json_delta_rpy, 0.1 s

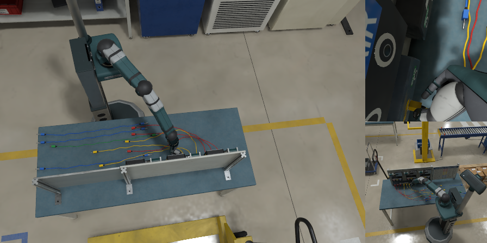R 369 -663 969, 58 -63 -52, -49 23 -84, 12, tips 15 28 124, 15 66 125, 6 43 74. Base. Camera 37 -1050 2802, 21 32 -92, 95 -30 11

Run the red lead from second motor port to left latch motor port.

{"arm": {"position": {"x": -12.5, "y": 12.0, "z": 10.8}, "rotation": {"roll": -1.4, "pitch": 1.1, "yaw": 2.4}, "grip": 0.08, "thumb": {"thumb_x": 0.0, "thumb_y": -3.9, "thumb_z": 1.0}, "index": {"index_x": 0.0, "index_y": 4.0, "index_z": 1.0}}}
